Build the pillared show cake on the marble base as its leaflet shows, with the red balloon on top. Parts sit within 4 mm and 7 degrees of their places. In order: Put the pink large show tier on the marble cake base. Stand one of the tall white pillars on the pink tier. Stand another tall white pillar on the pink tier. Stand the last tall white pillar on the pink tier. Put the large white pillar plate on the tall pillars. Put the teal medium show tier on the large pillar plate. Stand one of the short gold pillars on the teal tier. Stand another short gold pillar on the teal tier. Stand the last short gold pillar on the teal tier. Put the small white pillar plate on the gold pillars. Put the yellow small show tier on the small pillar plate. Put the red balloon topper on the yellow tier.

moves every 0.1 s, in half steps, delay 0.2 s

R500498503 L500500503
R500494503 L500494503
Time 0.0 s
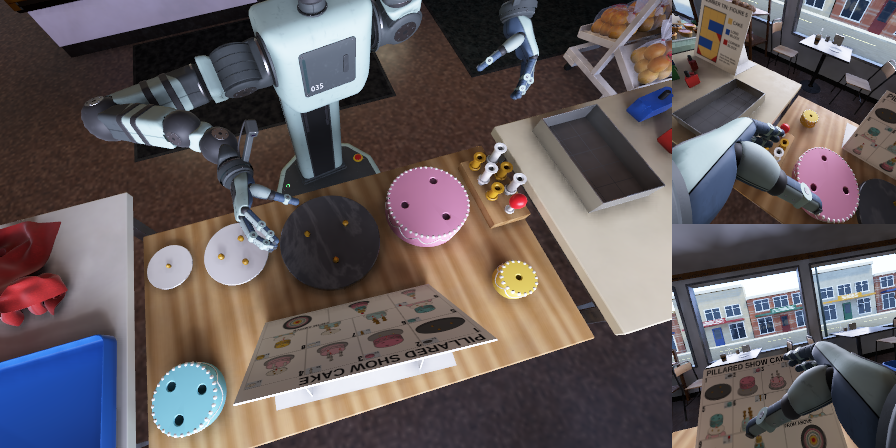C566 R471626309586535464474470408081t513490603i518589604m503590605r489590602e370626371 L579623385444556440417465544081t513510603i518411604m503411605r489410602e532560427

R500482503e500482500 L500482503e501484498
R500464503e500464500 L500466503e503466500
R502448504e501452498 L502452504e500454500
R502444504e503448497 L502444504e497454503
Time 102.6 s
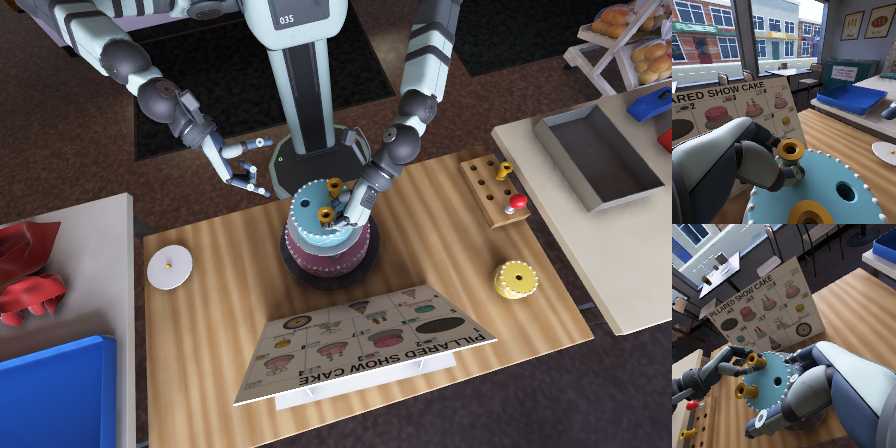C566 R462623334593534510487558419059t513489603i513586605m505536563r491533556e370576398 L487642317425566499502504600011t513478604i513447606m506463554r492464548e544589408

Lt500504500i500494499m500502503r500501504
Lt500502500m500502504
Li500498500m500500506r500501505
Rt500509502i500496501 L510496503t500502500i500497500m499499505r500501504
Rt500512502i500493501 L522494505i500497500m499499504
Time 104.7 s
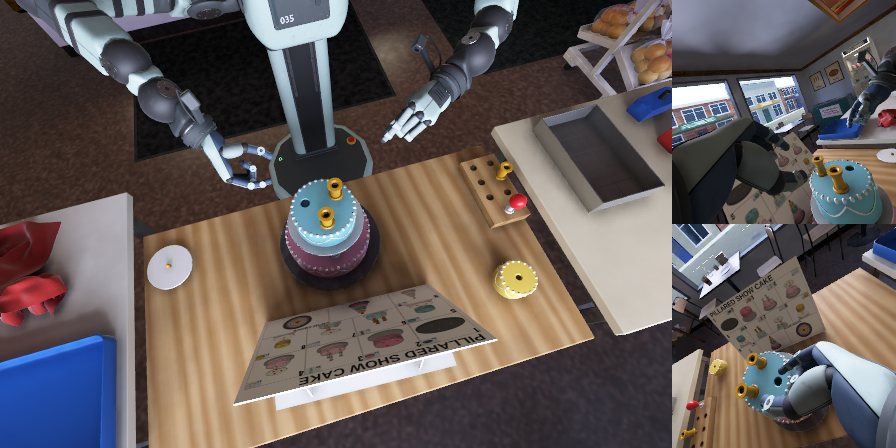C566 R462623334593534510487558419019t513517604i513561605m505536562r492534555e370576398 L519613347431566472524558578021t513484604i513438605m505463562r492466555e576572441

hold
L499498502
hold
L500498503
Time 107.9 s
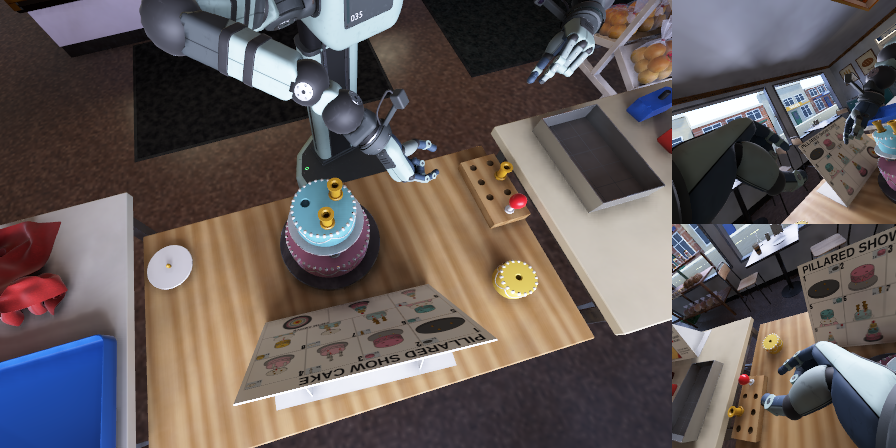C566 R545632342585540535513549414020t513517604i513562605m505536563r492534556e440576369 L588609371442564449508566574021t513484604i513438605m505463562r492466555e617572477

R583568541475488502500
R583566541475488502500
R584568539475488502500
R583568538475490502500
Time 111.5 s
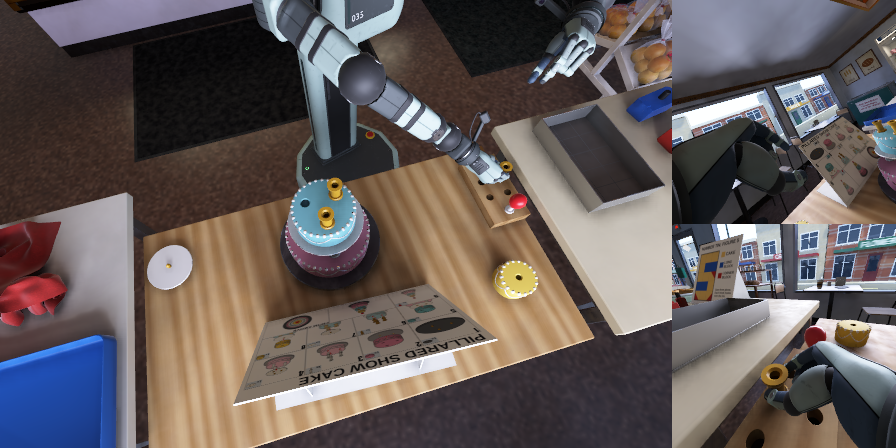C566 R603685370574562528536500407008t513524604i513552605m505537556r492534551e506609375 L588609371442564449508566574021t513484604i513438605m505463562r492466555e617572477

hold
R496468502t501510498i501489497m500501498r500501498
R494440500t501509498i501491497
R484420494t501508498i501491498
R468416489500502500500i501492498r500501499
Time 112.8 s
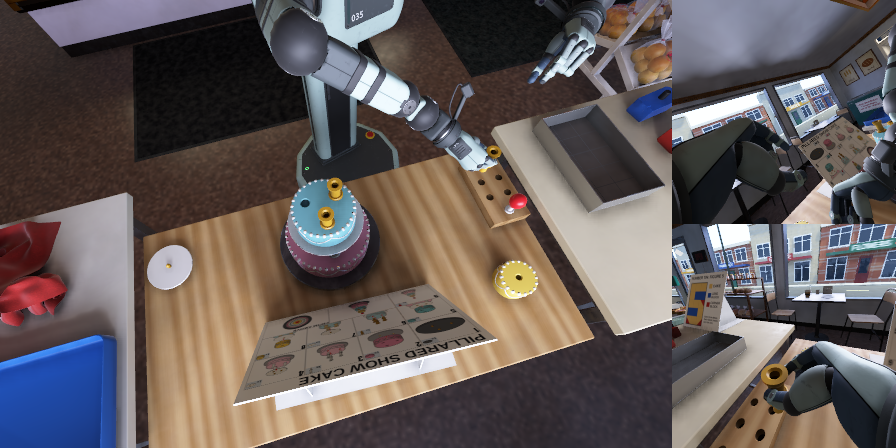C566 R577651358575561524531499405009t513523604i513552605m505537553r492536547e473579366 L588609371442564449508566574021t513484604i513438605m505463562r492466555e617572477

R410434461500504500500
R412434462
R412434462500504500500
R409432463500504500500
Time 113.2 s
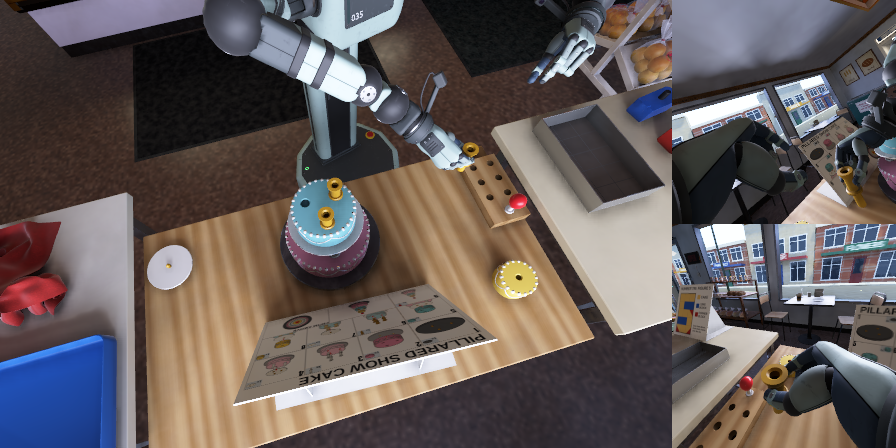C566 R558638350576561522529500404009t513523604i513552605m505537554r492536547e451572369 L588609371442564449508566574021t513484604i513438605m505463562r492466555e617572477

R410434464500504500500
R409432463500504500500i501494498
R410432461502504501500e414516537
R410432461502504501500
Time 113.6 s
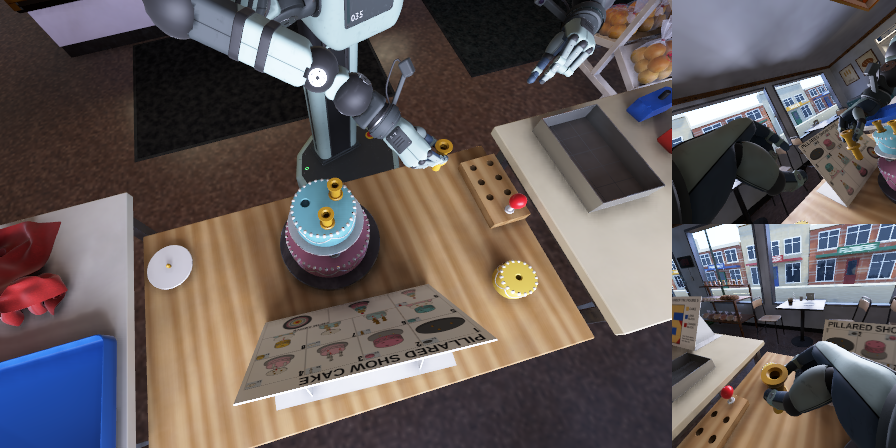C566 R540624341576561520526499403009t513523604i513552605m505537554r492536547e430570376 L588609371442564449508566574021t513484604i513438605m505463562r492466555e617572477

R413434464500504500500t500507499
R410436464500504500500e441538526
R406446466500504500500e447560516
R398460469500504500500e452570514
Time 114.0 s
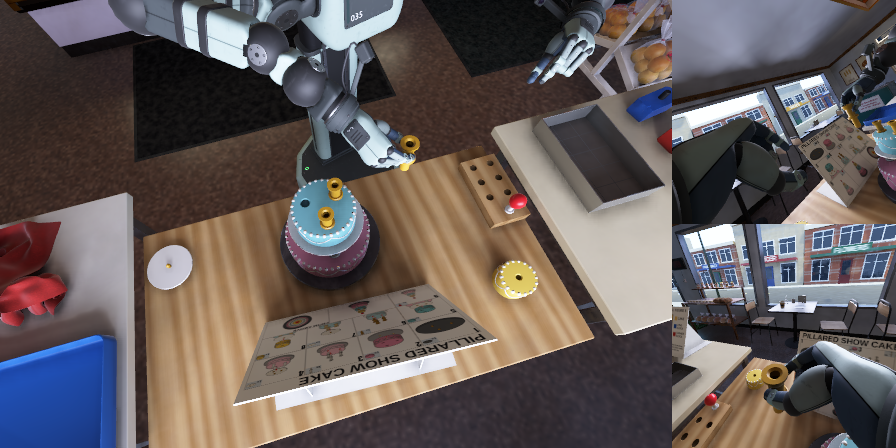C566 R523612334577561518523500403009t513523604i513552605m505537554r492536547e418574382 L588609371442564449508566574021t513484604i513438605m505463562r492466555e617572477

R393492478500504500500e452584517
R396524491500504500500e455598520
R404556503502504501500
R414576512500504503500
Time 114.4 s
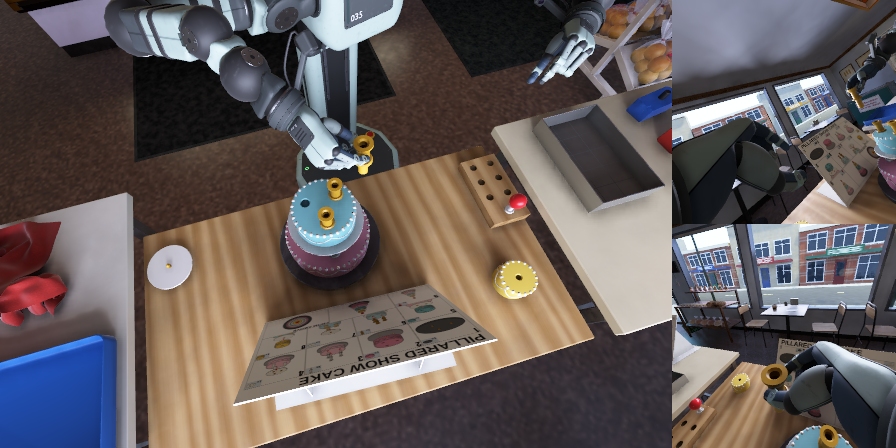C566 R503604327578561516520499402009t513523604i513552605m505537554r492536547e406589387 L588609371442564449508566574021t513484604i513438605m505463562r492466555e617572477

R428586518499504502500e471598544
R435588518500504500500
R442580519
R456558515500502500500
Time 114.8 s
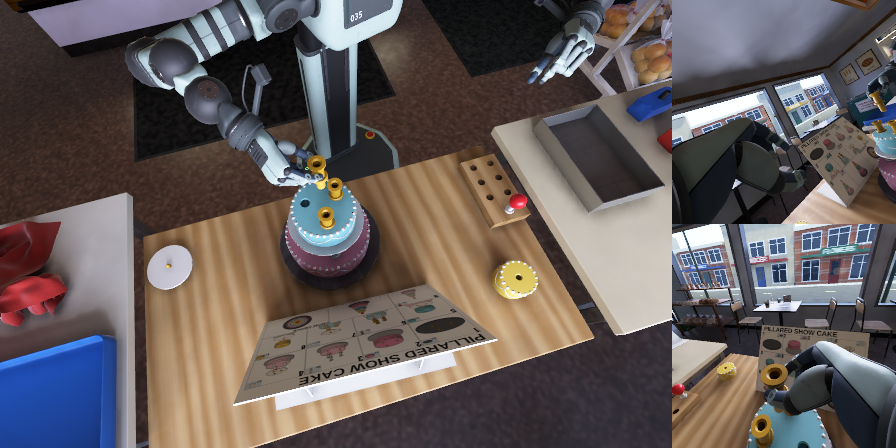C566 R483621329578561513517500401009t513523604i513552605m505537554r492536547e398616397 L588609371442564449509566574021t513484604i513438605m505463562r492466555e617572477

R474534509
hold
R500500503
hold
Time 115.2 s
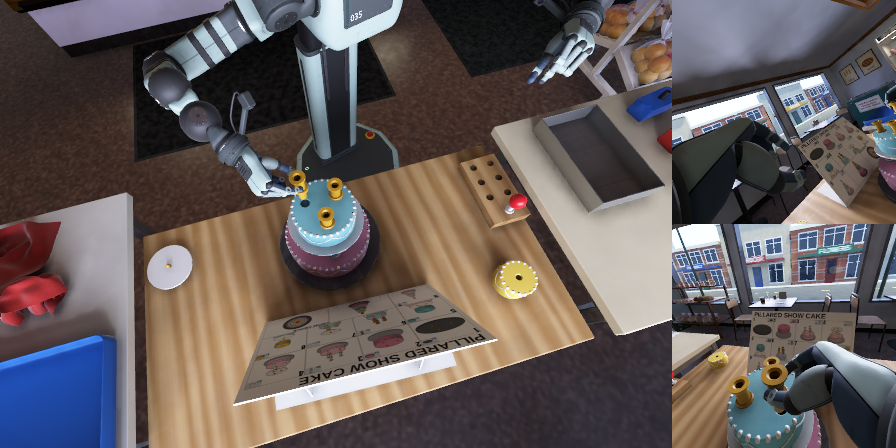C566 R474632331578561512515500401009t513523604i513552605m505537554r492536547e397624402 L588609371442564449509566574021t513484604i513438605m505463562r492466555e617572477

hold
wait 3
R503498503
hold
R502498504
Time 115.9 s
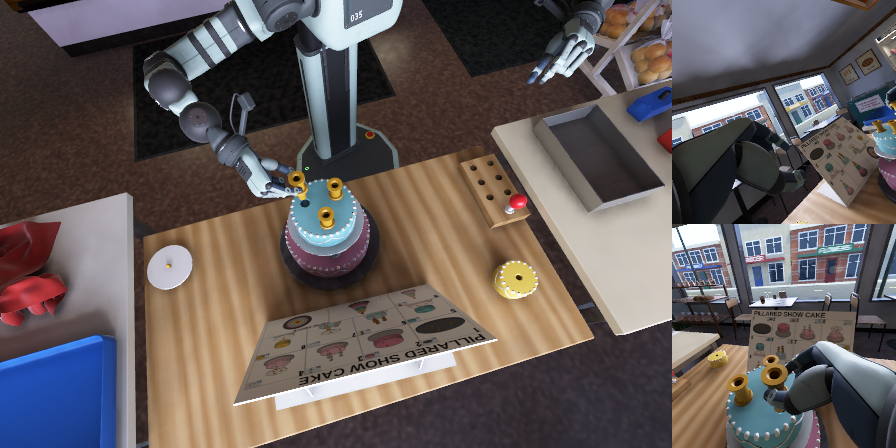C566 R474632331578561512515500401009t513523604i513552605m505537554r492536547e397624402 L588609371442564449509566574021t513484604i513438605m505463562r492466555e617572477

hold
hold
R505514494499500502500
R509530486500500503500
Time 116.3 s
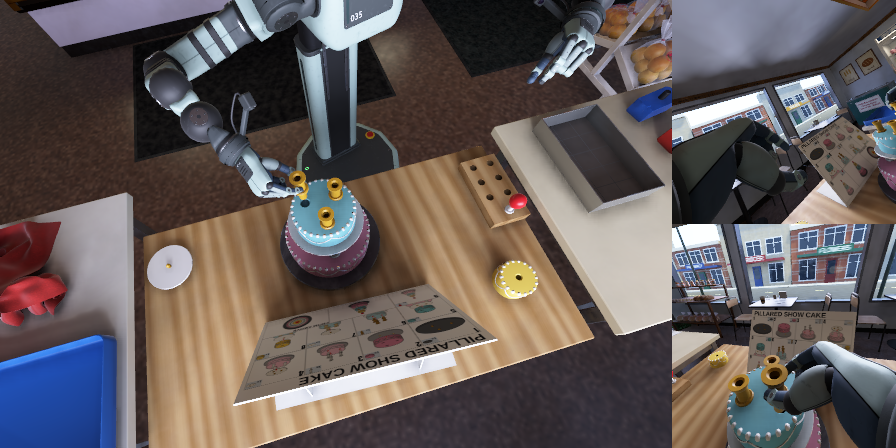C566 R475632331578561512515500401009t513523604i513552605m505537554r492536547e397624402 L588609371442564449509566574021t513484604i513438605m505463562r492466555e617572477

R506542490500500503500
R501546496
R500538500
R500524503
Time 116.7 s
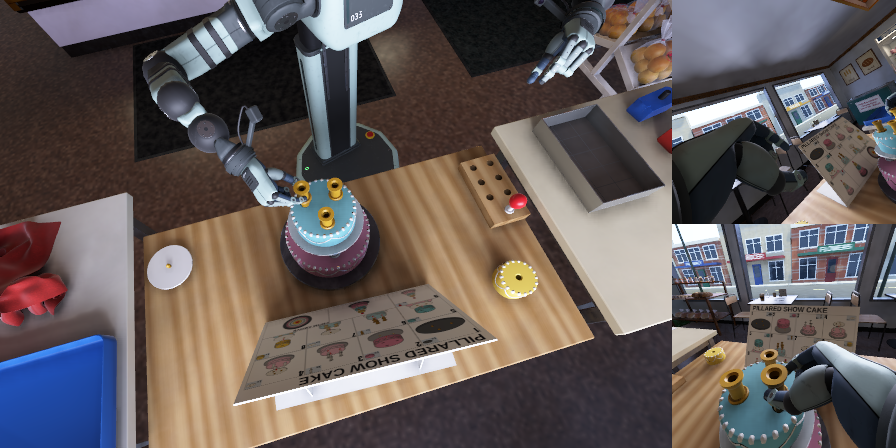C566 R476640329577563512516500401009t513523604i513552605m505537554r492536547e397624402 L588609371442564449508566574021t513484604i513438605m505463562r492466555e617572477

R500510503
hold
hold
Rt500506499i501495499
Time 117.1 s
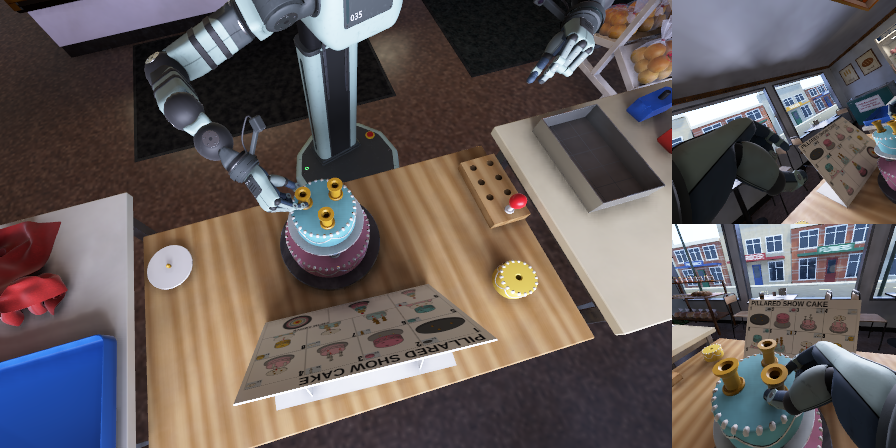C566 R476643329577562512515500401009t513523604i513552605m505537554r492536547e396625403 L588609371442564449508566574021t513484604i513438605m505463562r492466555e617572477

Rt500502500i500498500
Rt500499500i500501500
hold
Rt500499500i500501500
Rt500499500i500501500
R500498503t500497500i500503500
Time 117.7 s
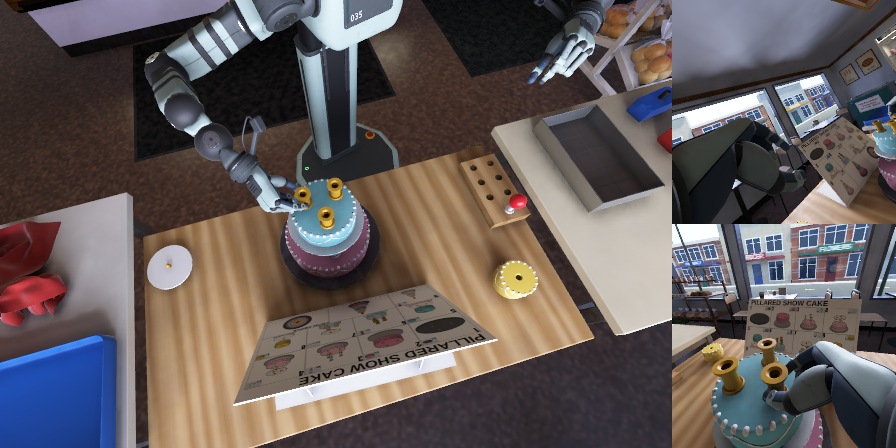C566 R476643329577562512516500401012t513521605i513554605m505537554r492536547e397625403 L588609371442564449509566574021t513484604i513438605m505463562r492466555e617573477

hold
Rt500499500i500503500m500500502r500499502
Rt500501500m500500505r500499504
R497498503t499500500i500502500m500499506r500498505
R487496503t500497500i500505500m500499505r500499505
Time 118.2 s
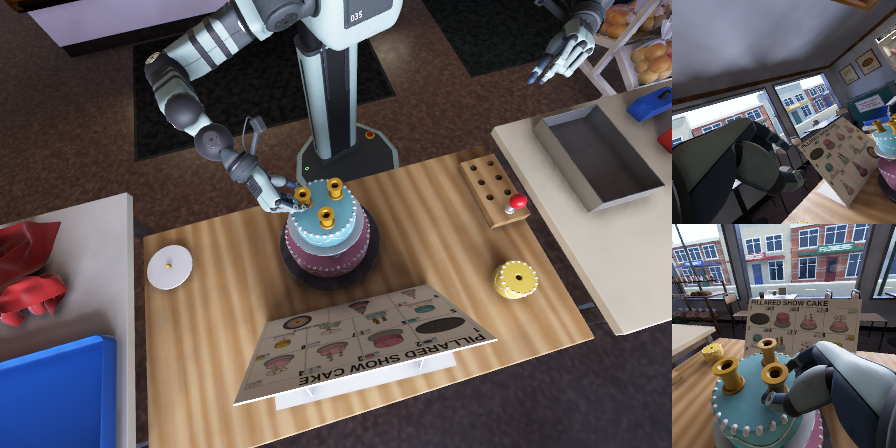C566 R476643329577562512515500401015t513519605i513557605m505537554r492535548e397625403 L588609371442564449509566574021t513484604i513438605m505463562r492466555e617572477

R473492501m500499503r500500504
R464472499t500497500m500500502
R459454499500502500500
R444452495502506507500r500500501
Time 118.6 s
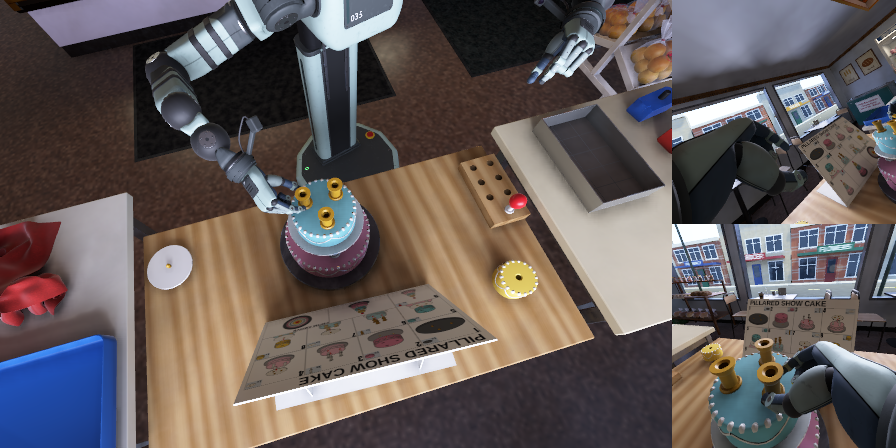C566 R472642328577562512515500401019t513517605i513562605m505536561r492534554e396626404 L588609371442564449508566574021t513484604i513438605m505463562r492466555e617572477

R428464489504512514500m500500501
R418478486506520521500
R415490486508524525500
R428496489506522524500e493466499
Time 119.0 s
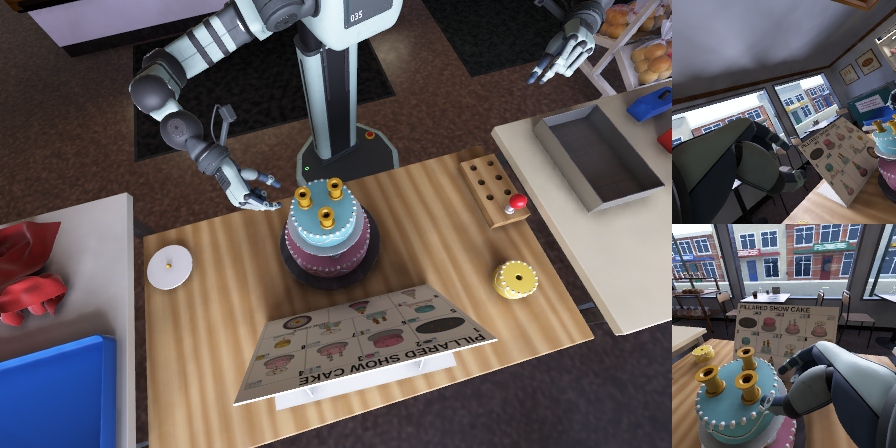C566 R459634326574567508509503400021t513516605i513563605m505536562r492534556e395622404 L588609371442564449508566574021t513484604i513438605m505463562r492466555e617572477

R444496492505516519500e493464499
R469498497504508511500
R490496499502504504500
hold
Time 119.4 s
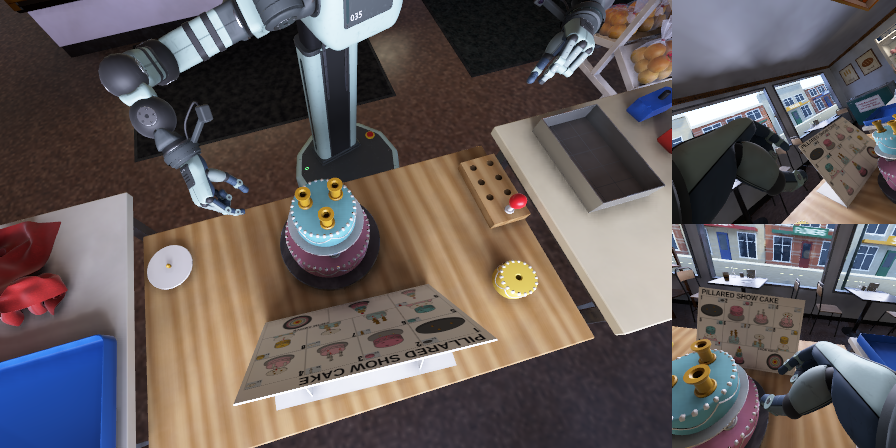C566 R446634323565576502495507400021t513516605i513563605m505536562r492534556e394618404 L588609371442564449509566574021t513484604i513438605m505463562r492466555e617572477

hold
hold
Rt500497501i499504501
Rt500489501i499512501
Rt500481500i500520500
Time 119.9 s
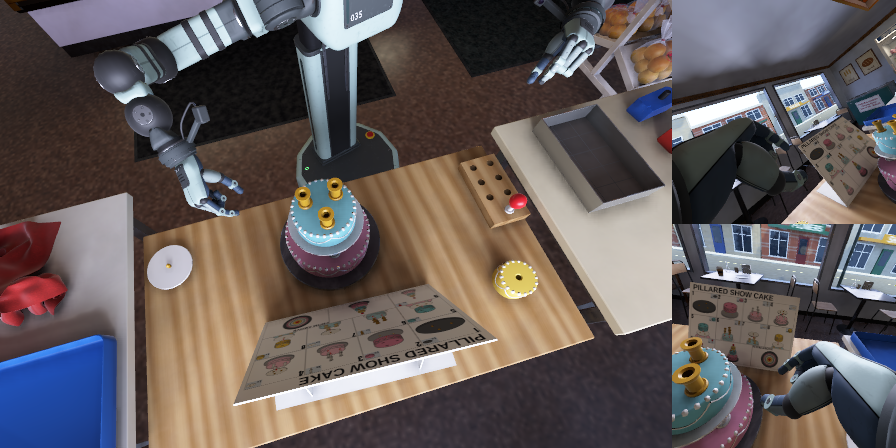C566 R445634323563577502493508401021t513516605i513563605m505536562r492534556e394617404 L588609371442564449509566574021t513484604i513438605m505463562r492466555e617572477

Rt500478498i500521498
Rt500484497
hold
hold
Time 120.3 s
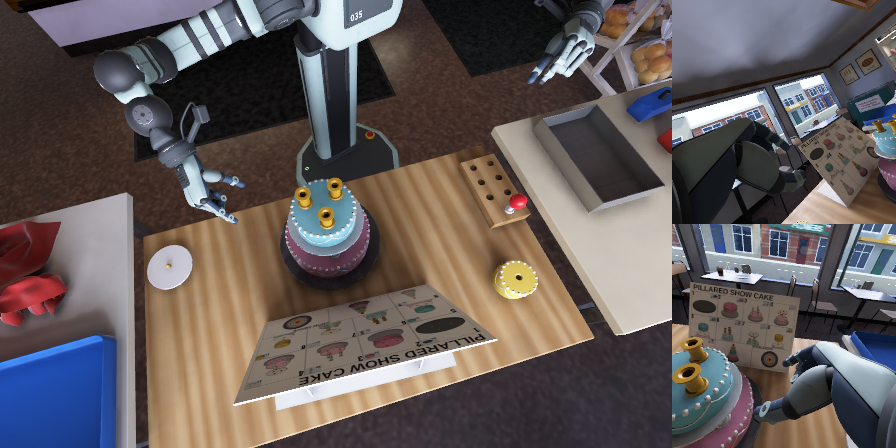C566 R445634323563577502493508401053t513495605i512585605m505536562r492534556e394617404 L588609371442564449509566574021t513484604i513438605m505463562r492466555e617572477

hold
Rt500499500
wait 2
R477518499502506507500t500508502i500498501e496496507
R453538494504514514500t500510499i500494500e493490512
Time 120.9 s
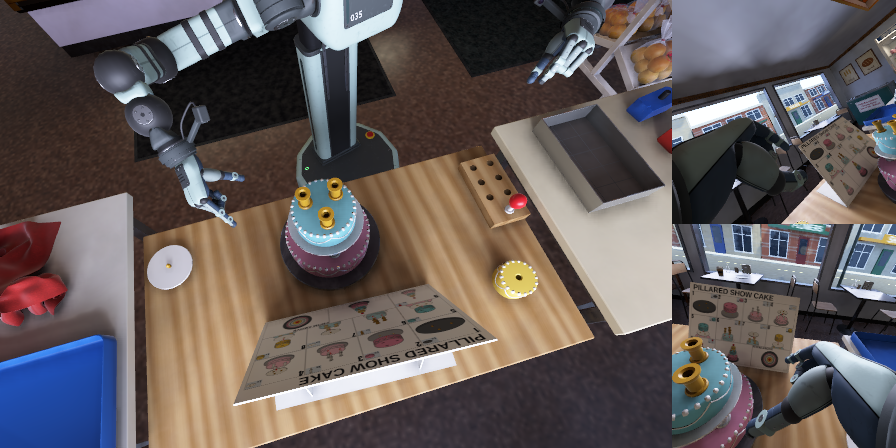C566 R445634323563577502493508401060t513489603i512587605m505536562r492534556e394617404 L588609371442564449509566574021t513484604i513438605m505463562r492466555e617572477

R431556489506520521500t500513494i500491496e494498513
R421564486506522524500t500512488i500490491e496500507
R415568483508524525500t500510488i500491488
R415570483508526528500t500510492i500492490
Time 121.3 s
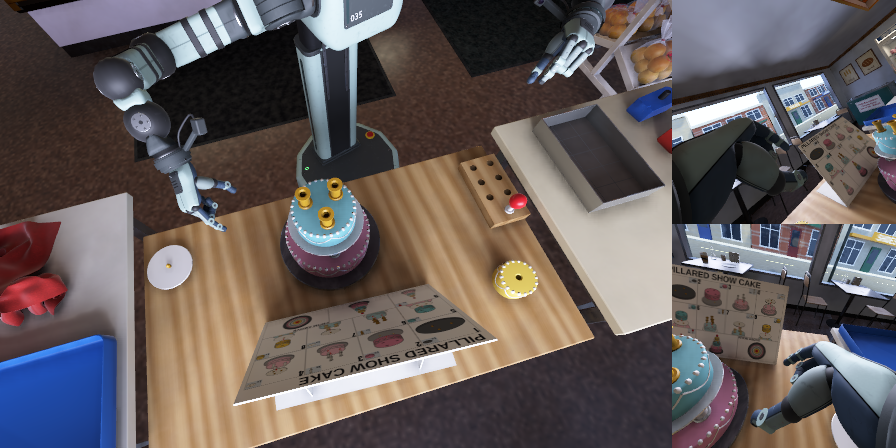C566 R436641321556583499484510402045t513500602i512579604m505536562r492534556e393616406 L588609371442564449509566574021t513484604i513438605m505463562r492466555e617573477

R415570483508526528500t501510497i501491495
R416570485507524526500t501508499i501491498
R416570485507524526500t501504500i501495500
R415570483508526528500i501495500
